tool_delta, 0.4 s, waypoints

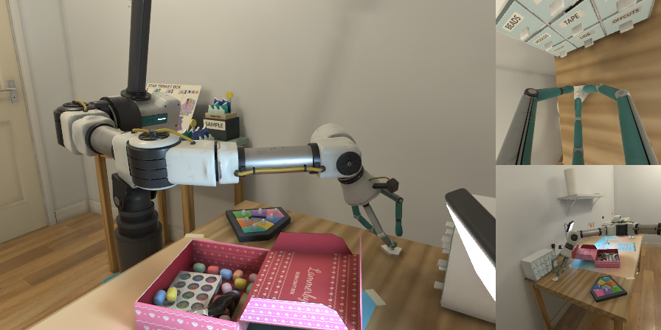R 339 413 766, 57 81 14, -79 58 -19, 22, tips 0 -17 199, 15 9 199, -15 8 200. Camera 462, 0 29 96, 100 1 0

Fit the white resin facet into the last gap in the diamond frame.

R488506527500500500499t500501500i500500500m500500500
